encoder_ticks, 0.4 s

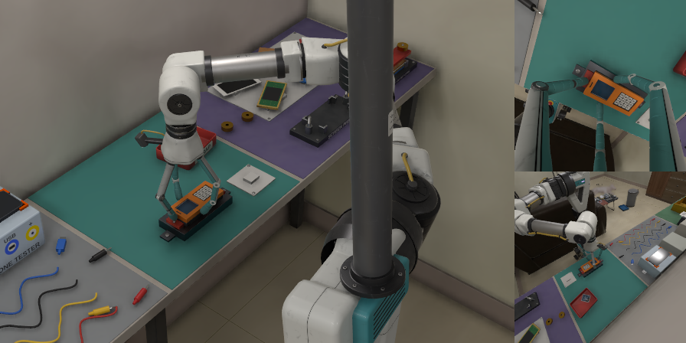R joints 108 59 -105 96 -86 85 -47, 551 -287 45, 0 -2 -100, -11 -99 2, 60, tips 0 -34 198, 33 18 199, -33 18 199. Torso joints 253. Camera -267 786 1248, 40 -66 -63, -85 -53 2
3280,2717,856,3141,1068,3011,1509,60,0,-34,198,33,18,199,-33,18,199,253

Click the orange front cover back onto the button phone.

3290,2718,863,3142,1075,3026,1508,71,0,-41,199,36,21,199,-36,20,199,253
